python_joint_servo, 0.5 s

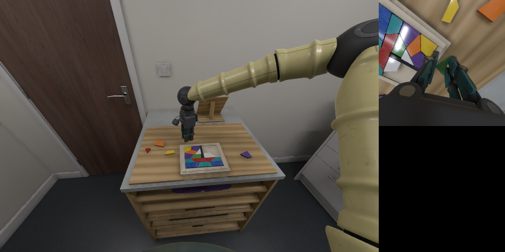R joints 128 21 55 108 -59 -64 -47, 668 16 86, 1 0 -100, 91 42 1, 24. Torso joints 525. Base. Camera 138 0 531, 82 1 -58, 1 -100 0
arm.servo_j([2.242, 0.372, 0.963, 1.881, -1.032, -1.125, -0.813])
arm.gripper.move(0.024)
torso.move(0.525)
base.move(0.000, 0.000, 0.000)

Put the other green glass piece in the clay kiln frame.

arm.servo_j([2.436, 0.398, 0.743, 2.041, -0.923, -0.972, 0.077])
arm.gripper.move(0.015)
